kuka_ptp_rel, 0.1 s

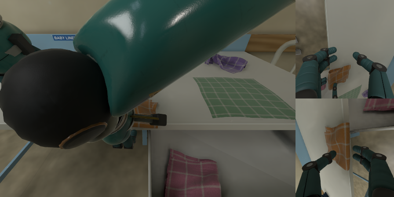R joints 92 14 -103 101 -141 85 126, 439 45 826, 67 -8 -74, -74 5 -67, 41, tips 0 -30 145, 12 28 147, -12 28 146. L joints 104 70 -115 121 -121 49 87, 476 239 902, 43 0 -90, 90 0 43, 40, tips 0 29 146, 12 -28 146, -12 -27 146. Torso joints 484. Base. Head 0 34. Camera 197 0 1058, 83 0 -56, 0 -100 0

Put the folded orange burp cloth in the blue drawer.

R: PTP_REL {A1 -0.08, A2 -0.65, A3 -0.99, A4 -1.15, A5 -0.13, A6 -0.99, A7 0.45}
R: GRIP(41.8)
L: PTP_REL {A1 -0.01, A2 0.06, A3 -0.01, A4 0.01, A5 -0.02, A6 -0.04, A7 -0.03}
L: GRIP(39.5)
